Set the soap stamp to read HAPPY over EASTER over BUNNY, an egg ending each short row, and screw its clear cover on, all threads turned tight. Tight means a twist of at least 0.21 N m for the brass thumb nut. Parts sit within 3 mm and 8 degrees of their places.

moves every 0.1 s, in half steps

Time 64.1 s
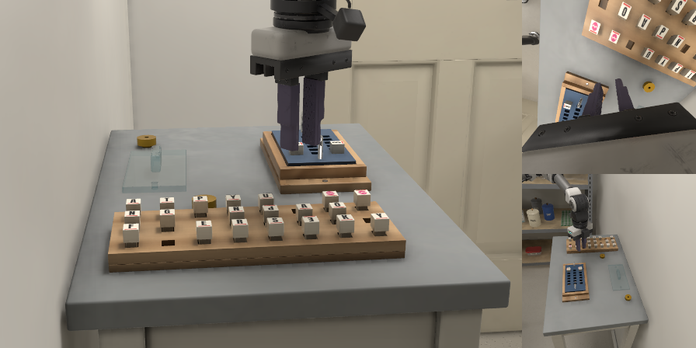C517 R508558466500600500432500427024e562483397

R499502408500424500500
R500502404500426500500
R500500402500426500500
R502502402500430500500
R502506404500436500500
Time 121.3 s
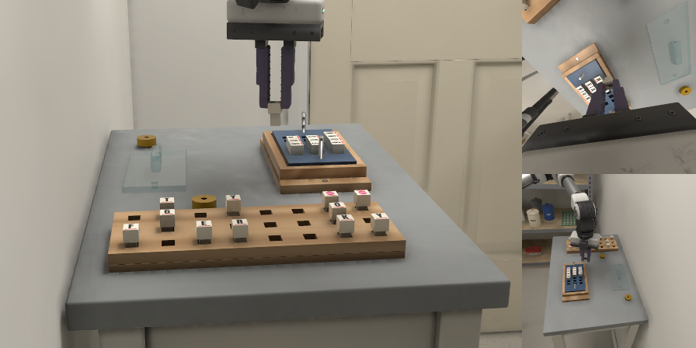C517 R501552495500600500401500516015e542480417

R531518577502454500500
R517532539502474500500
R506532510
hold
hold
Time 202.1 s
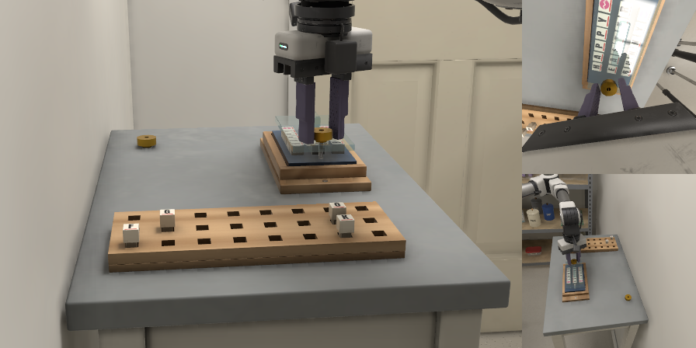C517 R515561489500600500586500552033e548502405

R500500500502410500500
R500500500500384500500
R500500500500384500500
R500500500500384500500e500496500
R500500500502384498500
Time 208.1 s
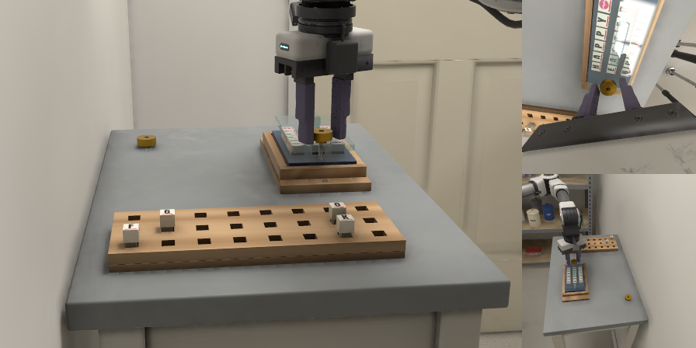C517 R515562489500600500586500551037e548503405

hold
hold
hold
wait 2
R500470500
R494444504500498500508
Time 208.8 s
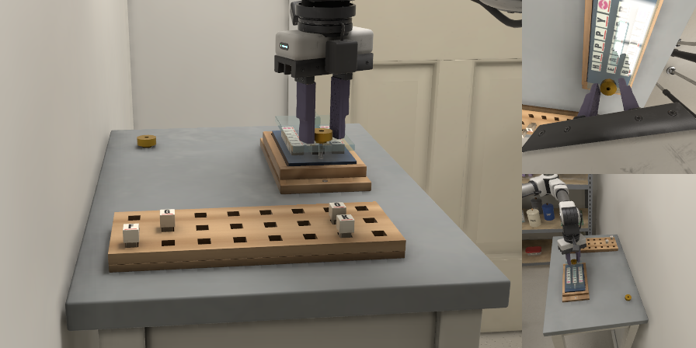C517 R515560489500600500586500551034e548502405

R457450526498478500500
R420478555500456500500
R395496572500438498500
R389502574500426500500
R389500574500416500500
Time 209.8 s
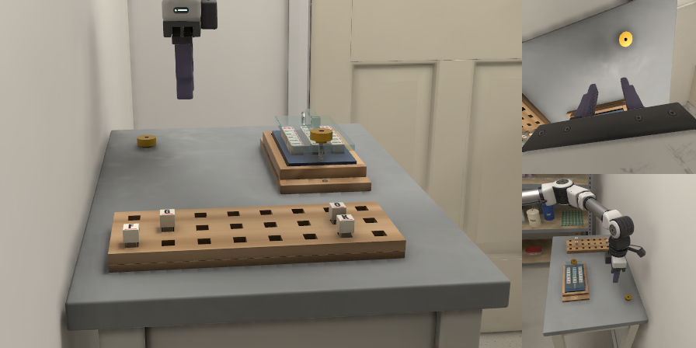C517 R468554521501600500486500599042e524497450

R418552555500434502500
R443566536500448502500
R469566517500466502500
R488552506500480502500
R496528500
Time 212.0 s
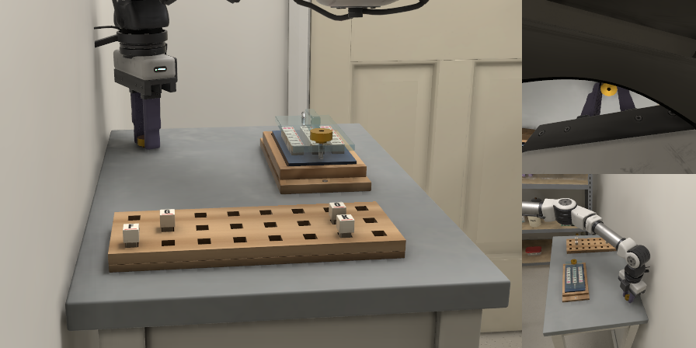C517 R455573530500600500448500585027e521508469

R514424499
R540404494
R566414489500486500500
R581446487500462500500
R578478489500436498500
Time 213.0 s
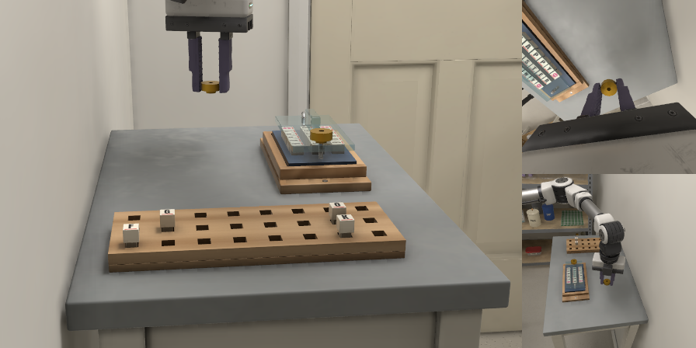C517 R480554527500600500400500508027e524494448

R536500495500398500500
R534498495500398498500
R532498495500396498500
R532500495500396500500
R534500495500398500500
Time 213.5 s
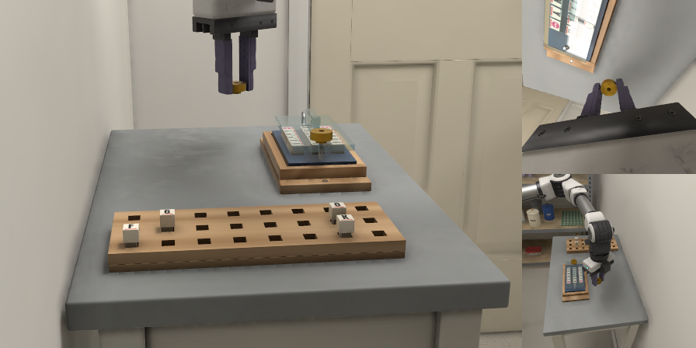C517 R488554525500600500432500426027e526490443

R534498493502398500500
R532498493500396500500
R532500495500396500500
R534500495500398498500
R536500495500398498500
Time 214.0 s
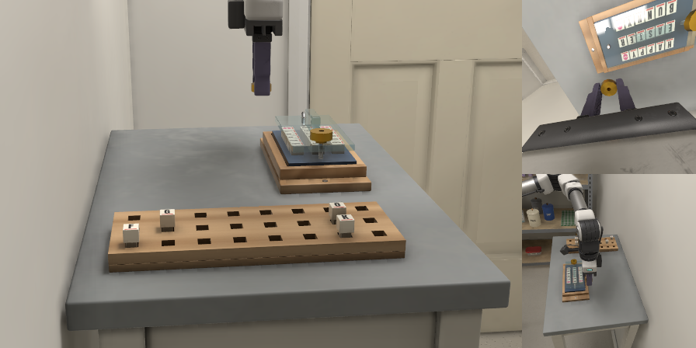C517 R497554524500600500516500401027e529483440

R536498495500398500500
R538498495500396500500e511480486
R540500494500396500500e507500480
R542504492502398498500
R538512493500410498500
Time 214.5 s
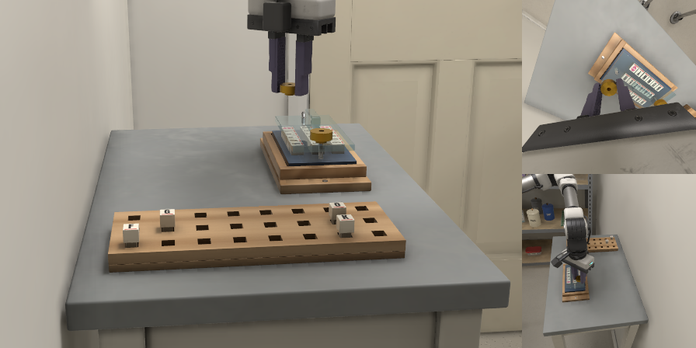C517 R507554522500600500587500452027e532479436

R528522495500432500500
R516524499500460500500
R506516500500482500500
hold
hold
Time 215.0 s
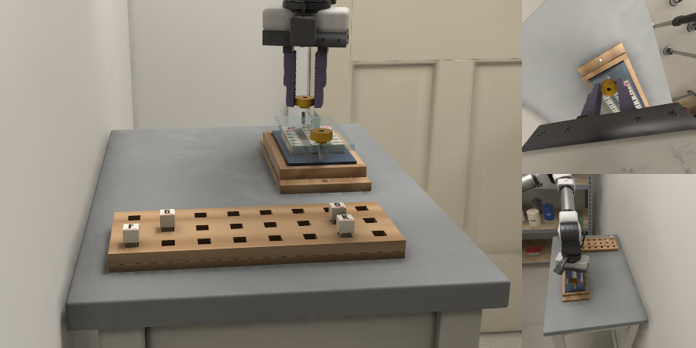C517 R511558522500600500599500484027e532478436

R500498500
R500500498
R498504498
R498508500
R498510500
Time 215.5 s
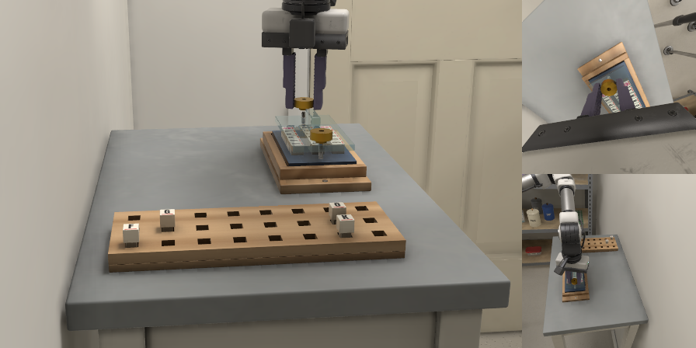C517 R511559522500600500599500483027e532478436

R500510500
R500510500
hold
hold
hold
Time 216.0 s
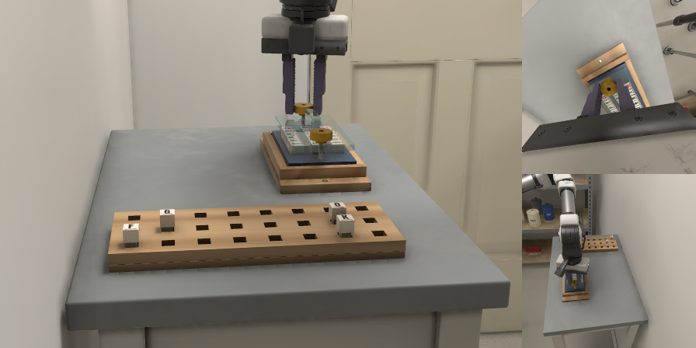C517 R511561522500600500599500483027e532479437

R500500500500546500500
R500500500500590500500
R500500498500614500500
R500500498500614502500
R500500498500614502500
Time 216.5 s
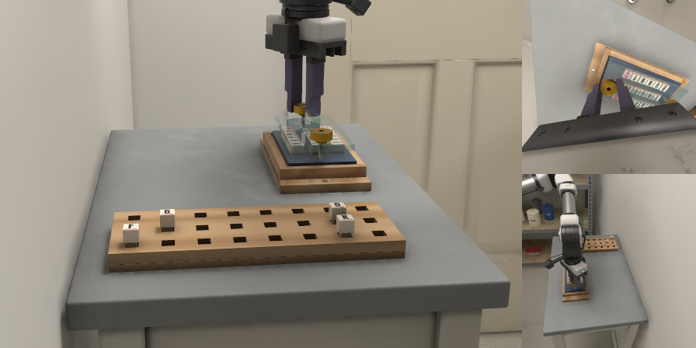C517 R511561522500600500557500418027e531483435

R500500500500616500500e496526490
R500500498500616500500
R500500498500616500500
R502500498500616502500
R502500498500616502500
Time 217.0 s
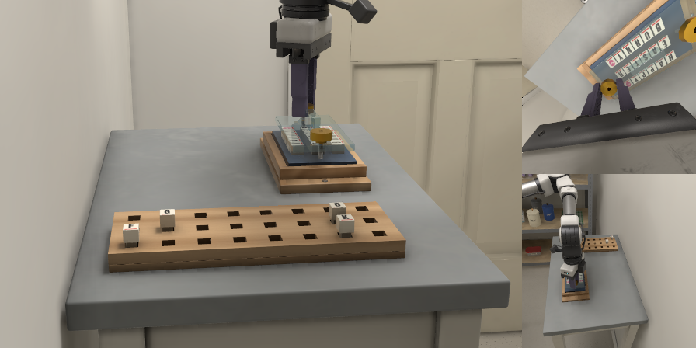C517 R511561522500600500459500409027e530489434

R502500498500616500500
R500500498498614500500
R500500498498614500500e496524498
R500500498498616500500
R500500498498616500500
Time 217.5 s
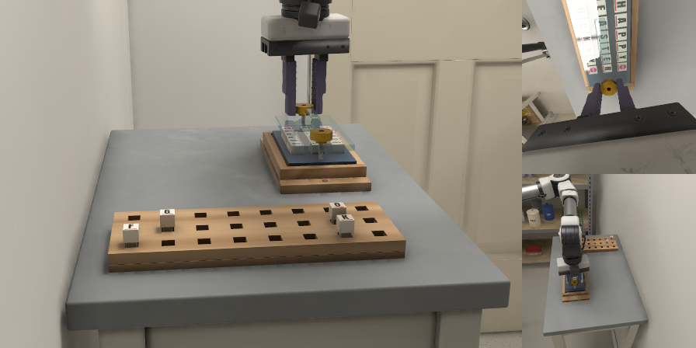C517 R511561522500600500401500486027e529494433

R500500498500616502500
R500500496500616502500
R500498496498616502500
R500498498498616502500
R500500498498616500500
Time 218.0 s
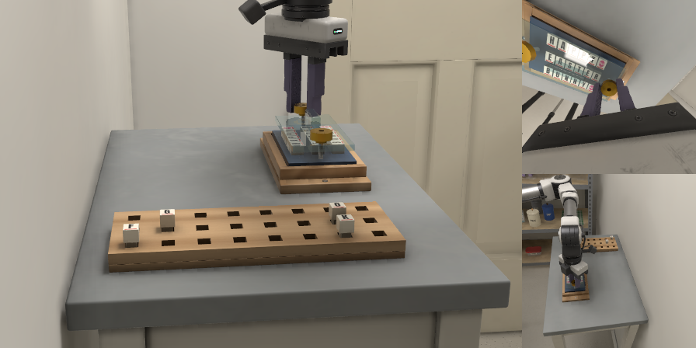C517 R511561522500600500436500577026e529497433

R500500500500616500500
R502498498500614500500
R502498498500614502500
R502500498498616502500e498516502
R502500498498616500500
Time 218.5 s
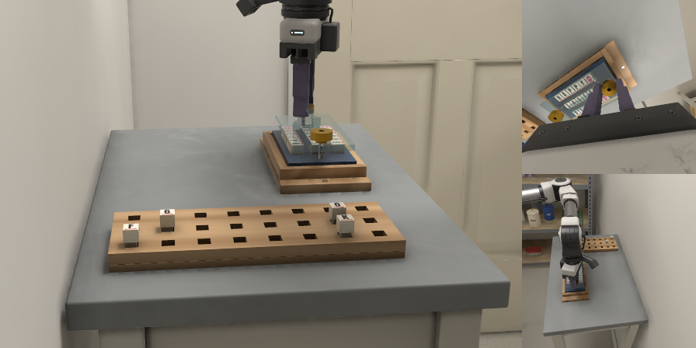C517 R511561522500600500532500595025e529500433

R502500498498616500500
R502500498498616500500
R502500496500610502510
R502500496500572502509
R500500496498532500500
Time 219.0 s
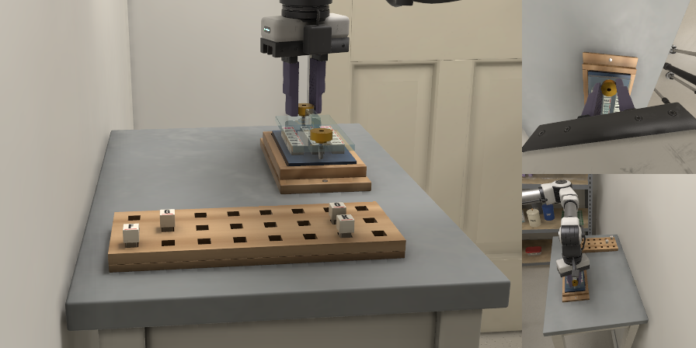C517 R511561522500600501591500541027e529502433

R500500496498508500500
R500498500
hold
hold
hold
hold
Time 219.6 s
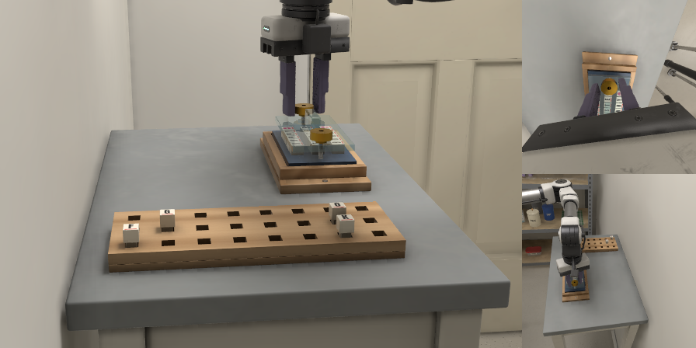C517 R511561522500600500592500540034e529501433

R500500500500454500500
R500500500500410500500
R500500500500386500500
R500500500500384498500
R500500500500384498500
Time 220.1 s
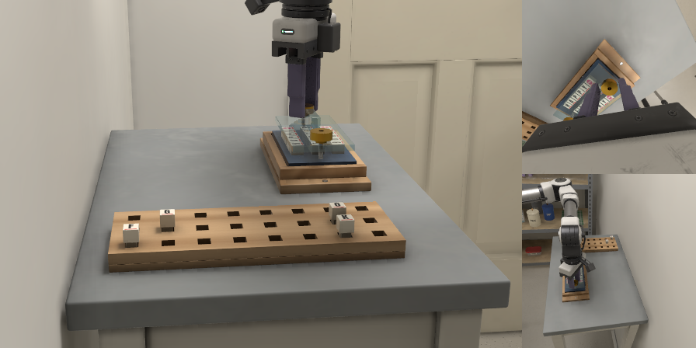C517 R511561522500600500535500594034e529500433

R500502500500384500500
R500502500500384500500e500498500
R502500500502384500500
R500500500502384500500
R500500500500384500500
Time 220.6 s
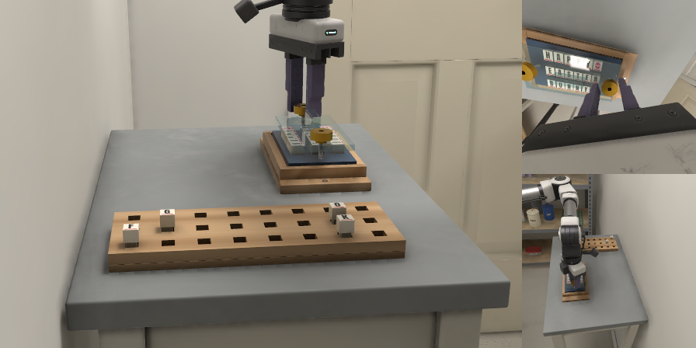C517 R511561522500600500438500579034e529498433

R500500500500384498500
R500500500500384498500
R500500500500384500500
R500500500500384500500
R500500500500384500500
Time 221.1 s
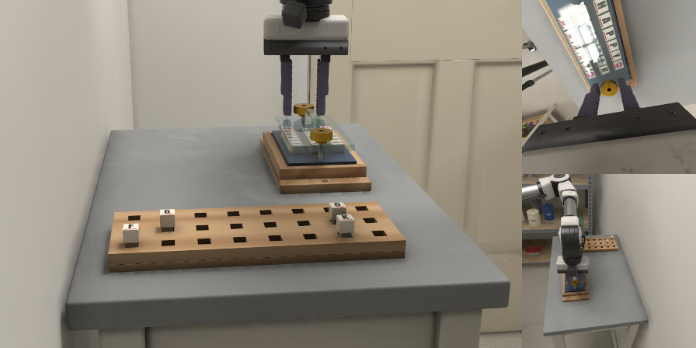C517 R511561522500600500401500488034e529494433

R500500500500384500500
R500500502502384500500
R500500500502384500500
R500500500500384500500
R500500500500384500500
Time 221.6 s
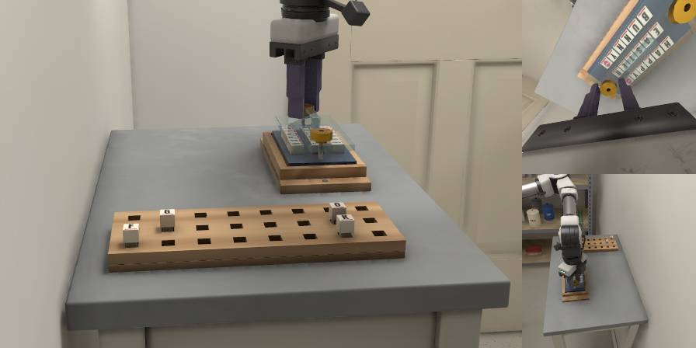C517 R511561522500600500458500409034e530490434

R500500500500384500500
R500500500500384500500
R500500500500384498500
R500500500500384498500
R500500500502384500500
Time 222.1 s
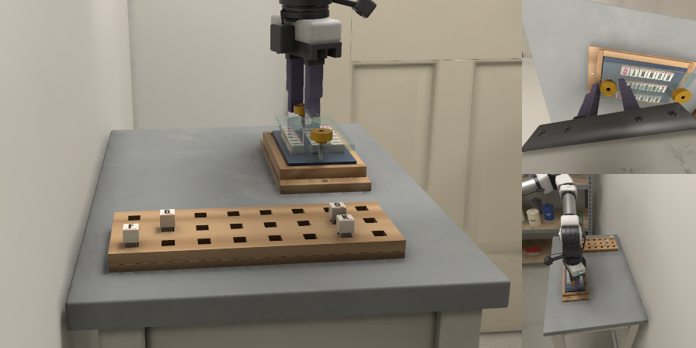C517 R511561522500600500556500417034e530485435

R500500500500386500466
R500500500500384500500e504482504
R500500502500392500500
R500500500500430500500
R500500500500478500500
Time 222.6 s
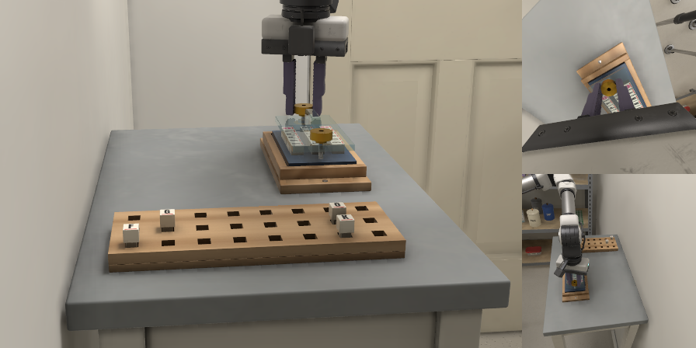C517 R511561522500600500599500483025e531480436

R500500500500540500500
R500500500500588500500
R500500500500612500500
R500500500500616500500
R500500500500616500500
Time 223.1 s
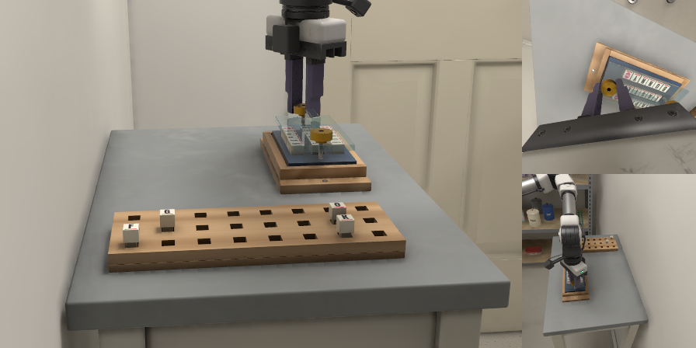C517 R511561522500600500557500417025e531484435

R500500500500616500500
R500500500500616500500
R500500500500616502500
R500500500500618502500
R500500500500618500500e496526496
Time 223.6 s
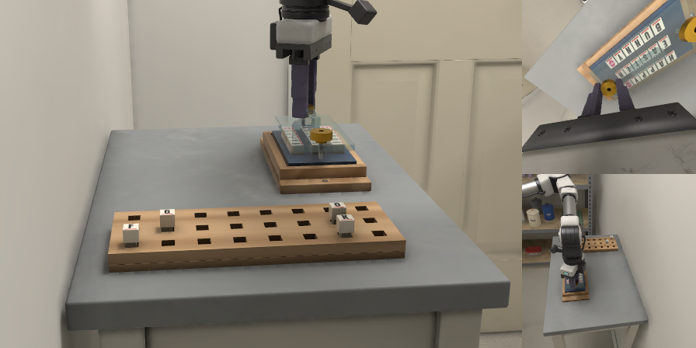C517 R511561522500600500459500409025e530489434

R500500500500616500500
R500500498500616502500
R500500498500616502500
R500500498500616500500
R500500500500616500500
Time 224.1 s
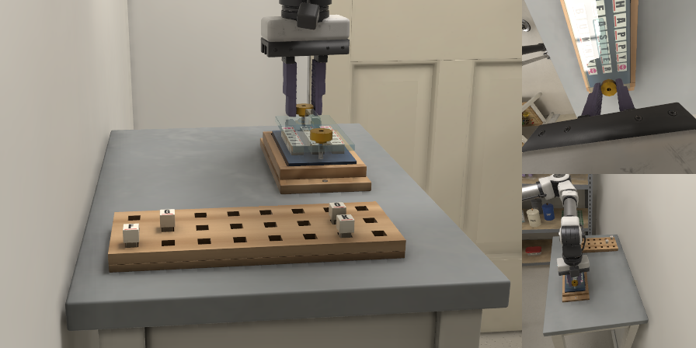C517 R511561522501600500401501488025e529494433

R500500500500618502500
R500500500500618502500
R500500498500616502500
R500500498500616502500
R500500498500616502500e498518500
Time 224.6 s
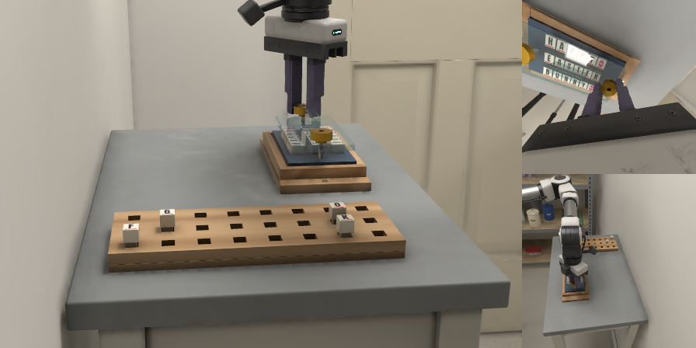C517 R511561522500600500438500579025e529497433

R500500500500618502500
R500500500500618502500
R500500500500616502500
R500500498500616500500
R500500498500616500500
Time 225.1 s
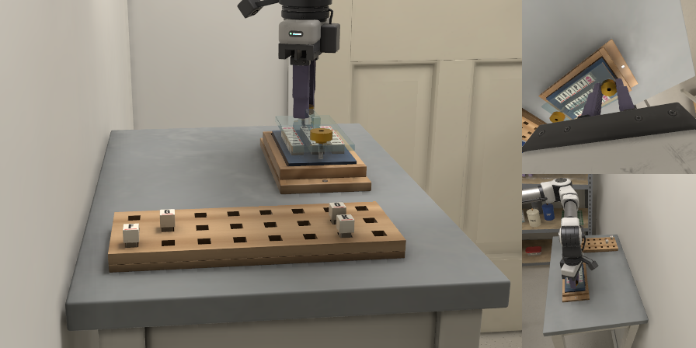C517 R511561522500600500535500594025e529500433

R500500498500616500500
R500500500500616500500e500516496
R500500500500610500510
R500500500500574500509
R500500500500534500500
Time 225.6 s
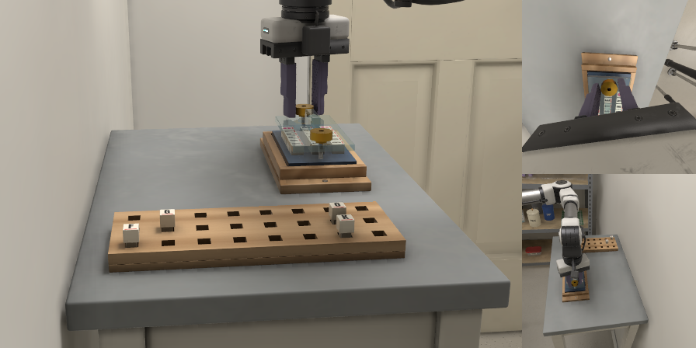C517 R511561522500600500593500537035e528502433

hold
hold
hold
hold
R500500500500454500500
R500500500500408500500
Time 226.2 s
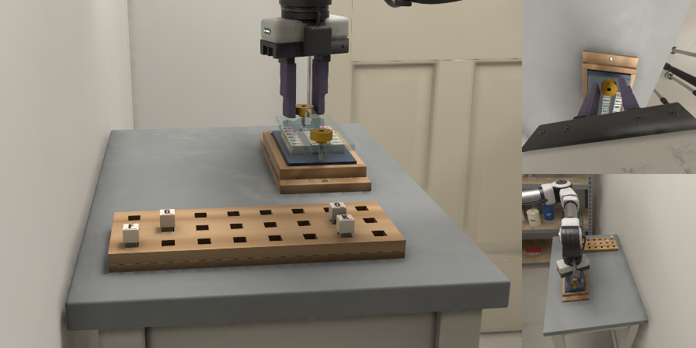C517 R511561522500600500585500553034e528502433

R500500500500384500500
R500500500500384500500
R500500500500384500500
R500500500500384500500
R500500500500382500500
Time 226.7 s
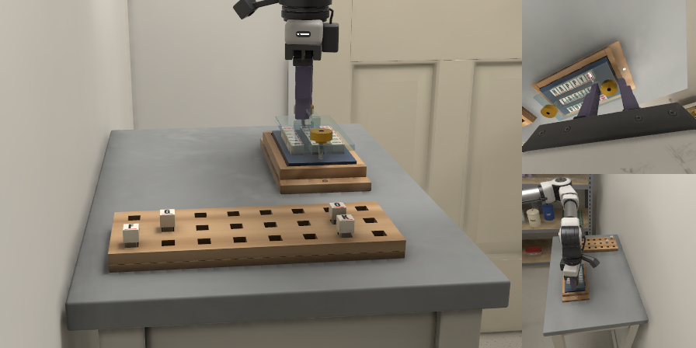C517 R511561522500600500498500600034e529499433

R500500500502382500500
R500500500502384500500
R500500498500384500500
R500500500500382500500
R500500500500382500500
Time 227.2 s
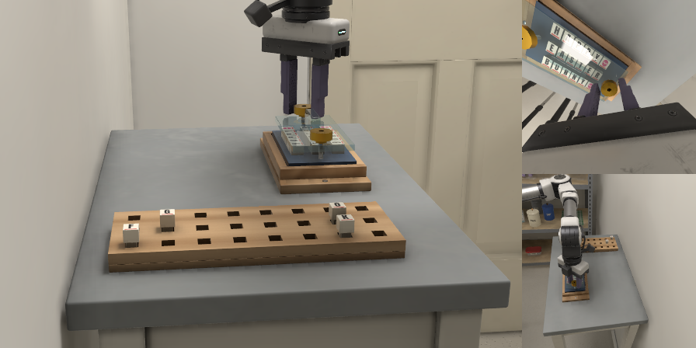C517 R511561522500600500413500550034e529496433

R500500500502384498500e500498502
R500500500502384498500
R500500500500384500500
R500500500500382500500
R500498500500382500500
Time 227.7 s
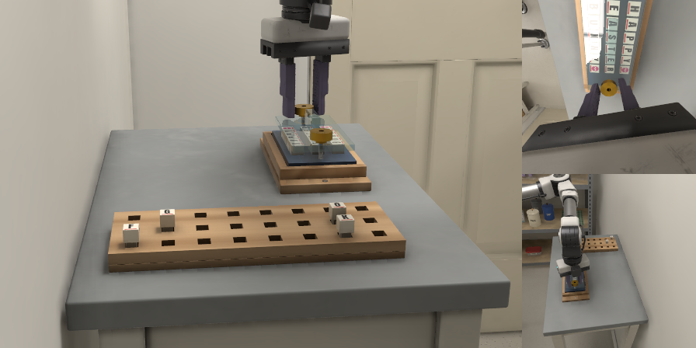C517 R511561522500600500413500451034e529494434

R500498500500384500500
R500500500500384500500
R500500500500384500500
R502500500502382500500
R500500500502382500500
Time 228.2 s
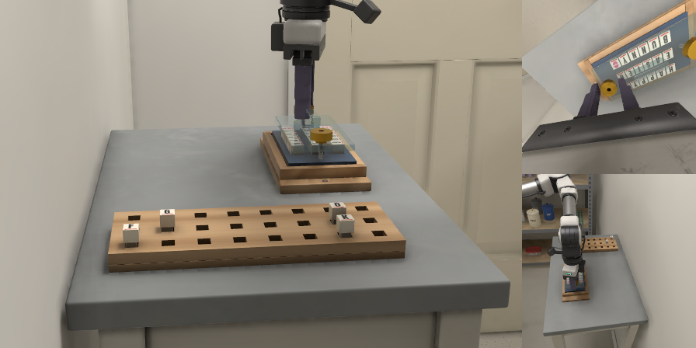C517 R511561522500600500497500400034e530489434

R500500500500384498500
R500500500500384498500
R500500500500384500500
R500500500500382500466
R500500500500382500500
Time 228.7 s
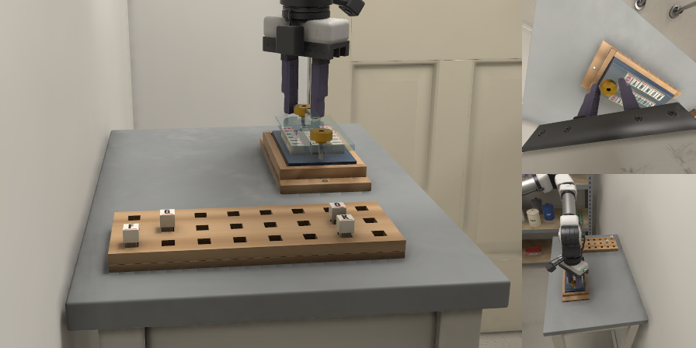C517 R511561522500600500584500446034e531484435

R500500500500390500500
R500500500500430500500
R500500500500480500500
R500500500500540500500
R500500500500586500500
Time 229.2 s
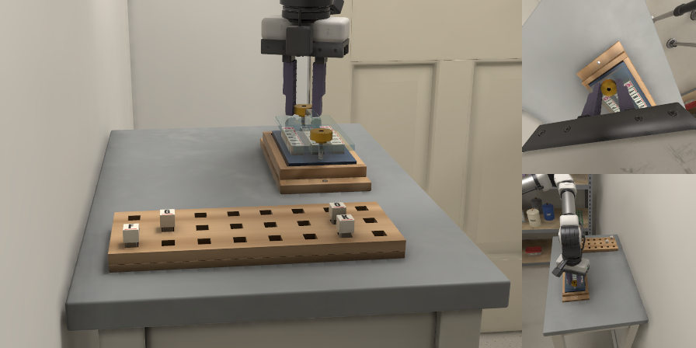C517 R511561522500600500594500465025e531481436

R500500500500612500500
R500500500500616500500e496528490
R500500500500616500500
R500500500500616500500
R500500500500618500500
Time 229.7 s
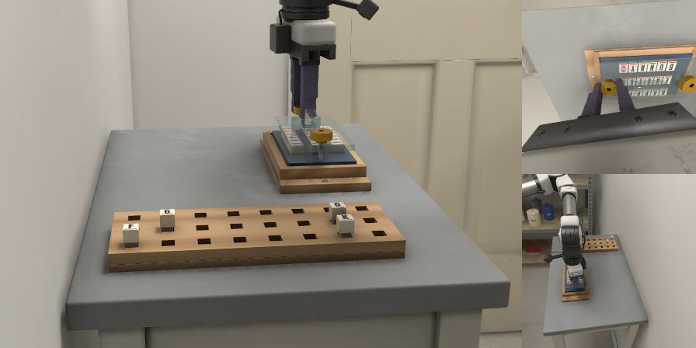C517 R511561522500600500519500402025e530487435

R500500500500618500500
R502500498500616502500
R502500498500616502500
R500500498500616500500
R500500498498616500500e496522500
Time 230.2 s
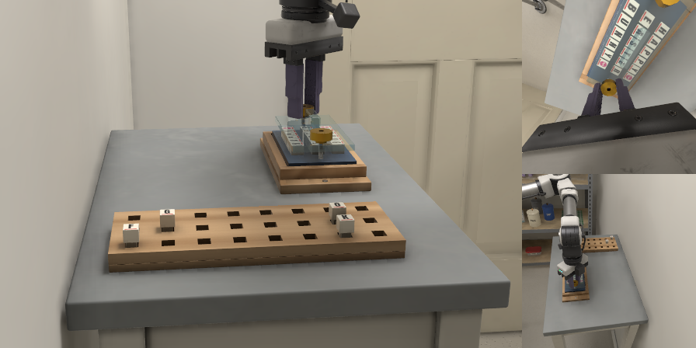C517 R511561522500600500426500432025e530491434

R500500498498616500500
R500500498500618502500
R500500498500618502500
R500500498498616502500
R500500498498616502500
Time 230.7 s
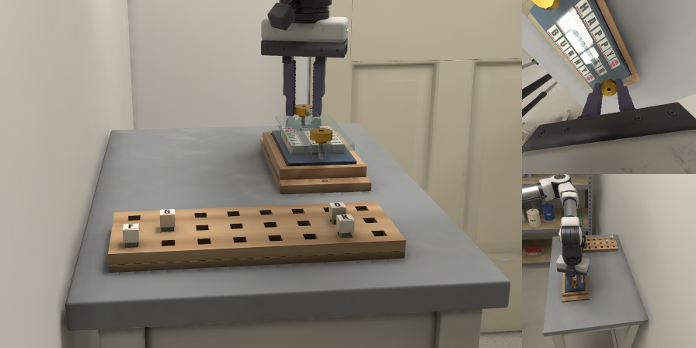C517 R511561522500600500404500528025e529496433

R500500498498616502500
R500500498500616502500
R500500498500618502500e500516496
R500500498500618502500
R500500498500616502500
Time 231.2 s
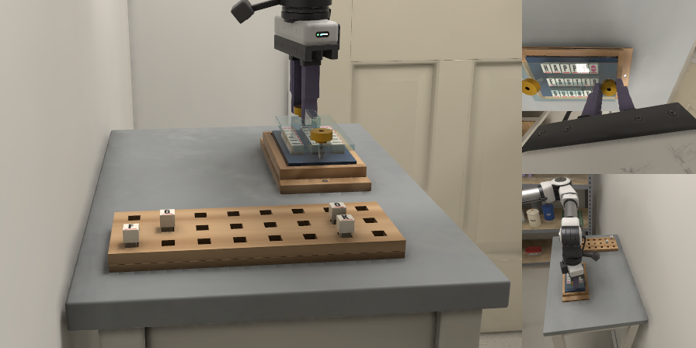C517 R511561522501600500475500597025e529499433

R500500498500616502500
R500500498500616502500
R500500498500618502500
R500500498500618502500
R500500498500616502500
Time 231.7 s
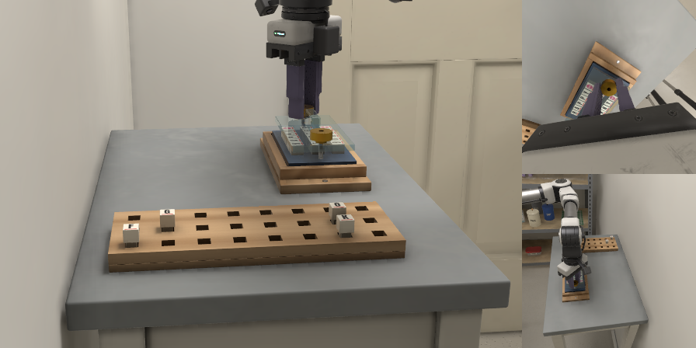C517 R511561522500600500570500572025e529501433

R500500498500608502510
R500500498500574500509
R500500500500534500500
hold
R500500500
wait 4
